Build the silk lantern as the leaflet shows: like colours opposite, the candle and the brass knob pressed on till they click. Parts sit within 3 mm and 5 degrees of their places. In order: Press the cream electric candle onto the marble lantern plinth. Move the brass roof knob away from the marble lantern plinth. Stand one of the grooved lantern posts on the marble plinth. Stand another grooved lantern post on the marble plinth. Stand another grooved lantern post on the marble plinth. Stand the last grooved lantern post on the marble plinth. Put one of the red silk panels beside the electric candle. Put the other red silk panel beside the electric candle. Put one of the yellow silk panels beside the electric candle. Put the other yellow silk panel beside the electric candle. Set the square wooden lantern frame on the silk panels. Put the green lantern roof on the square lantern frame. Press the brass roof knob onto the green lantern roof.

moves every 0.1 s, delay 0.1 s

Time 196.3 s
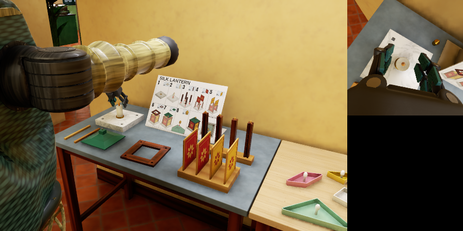C525 R426652627516584552596500471062e492558515

R516477515506511498500
R518484515505510498496
R523491517504509498500
R529497519502509498495
R535503522501510499500
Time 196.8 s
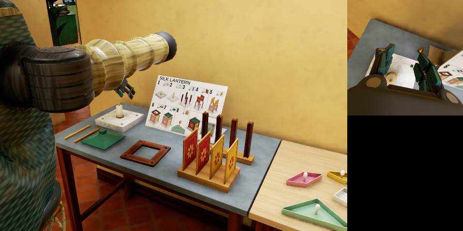C525 R437642636529578555588500453056e491554516

R539507523501510499497
R540514521501509499500
R538520518501508500500
R533526513
R528530509501501499500
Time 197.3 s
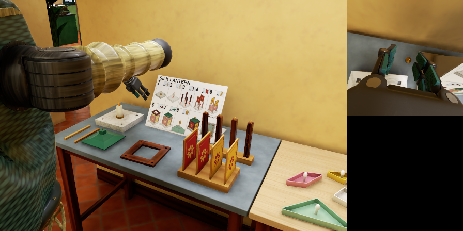C525 R458649647539577550579500439051e486560518

R524530506
R518527504
R513520503
R508514501
R504505500
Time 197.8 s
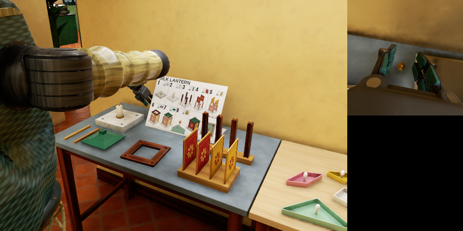C525 R469663650539577551579500439051e484570517

hold
hold
hold
hold
R500500500
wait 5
R498507499
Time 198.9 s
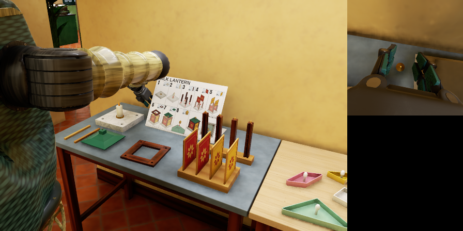C525 R469664650539577551579500439051e484571517

R497515499500500500493
R498521499
R499520500500500500489
R499516500
R499511499500500500497
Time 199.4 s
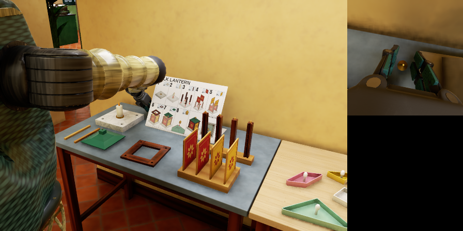C525 R469673649539577551579500439040e480577517

R500505500
R500503500
hold
hold
R499499500501500500497
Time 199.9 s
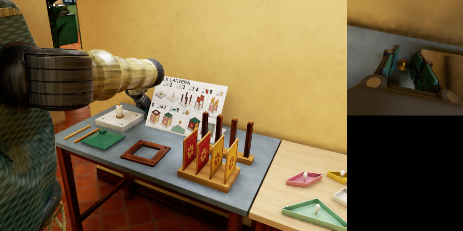C525 R469676649539577551579500439037e479579517

hold
R500500500500500500500
hold
R499499500500500500466
hold
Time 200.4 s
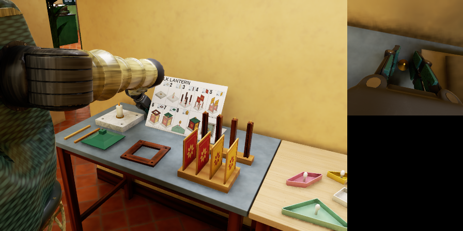C525 R469676649539577551579500439031e479579517

hold
R500500500
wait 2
R499490499
R498480499
R494469496e515483500
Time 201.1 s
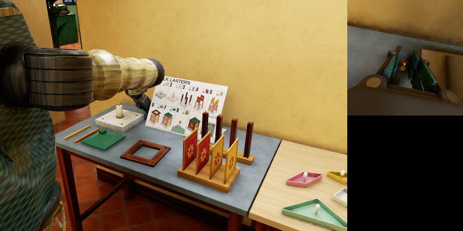C525 R468675649539576551579500439025e479578517

R489466490e520478497
R484468480
R481475469
R480485459
R481492452
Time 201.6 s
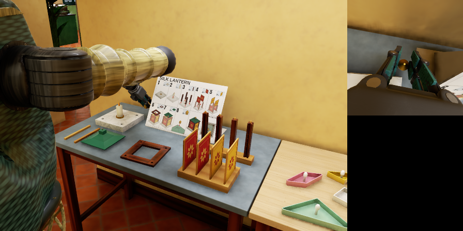C525 R462659641539576552579500439025e491566515

R485497449
R490498448
R501500448499499500500
R513502450499497500500
R525503454499496500500
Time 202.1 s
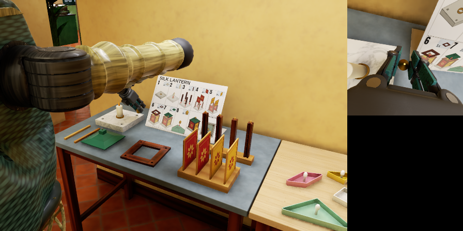C525 R455656614539576552580500440025e508558507

R533504458499496500500
R537506460499496500500
R538507461499496500500e541500464
R538508462500496500500
R536512464500496500500
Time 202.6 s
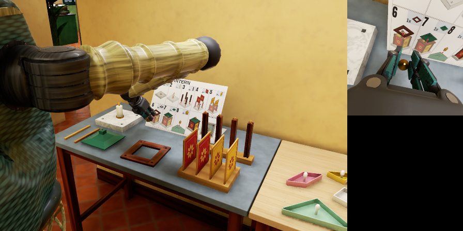C525 R472659591535576554585500447025e530555490

R527521473500497500500
R516526483
R508525491
R502517497499500500500
R500509499
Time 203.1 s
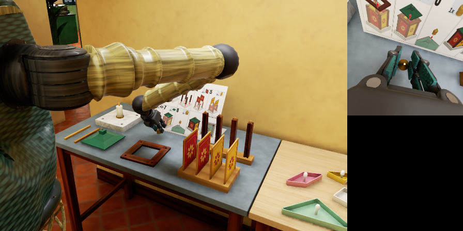C525 R485670578532576556587500450025e541559479

R500504500
hold
hold
hold
hold
R499501500
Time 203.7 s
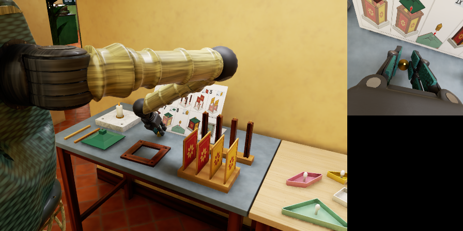C525 R485673578532577556587500450025e540560479

R499502500
R499503499
R500503499
R500504500
R499505500
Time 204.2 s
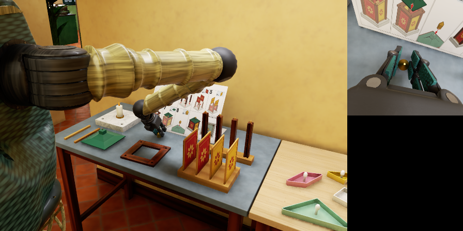C525 R485674578532577556587500450025e540561480

R499506499
R499505499
R500499500
hold
hold
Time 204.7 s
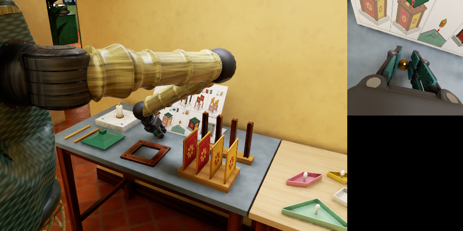C525 R485676578532577556587500450025e539562480

R499499499
hold
hold
R500500500500500500524
hold
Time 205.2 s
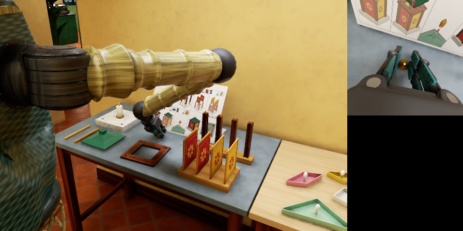C525 R485676578532577556587500450026e539562480

hold
hold
hold
R499494500
R499485500
R501476499
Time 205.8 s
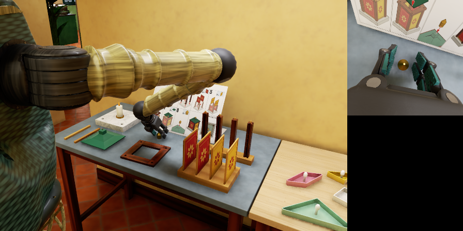C525 R485675578532577556587500450050e540562480

R504468497
R511463492
R521462486
R528463482
R532464479499500500500
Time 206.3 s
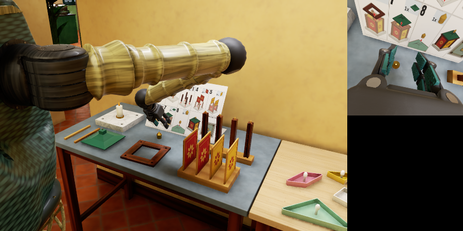C525 R490658574532577556587500450050e547551472

R533465478498500500500
R533465478
R533465478
R533466478499500501500
R533467478e518493452
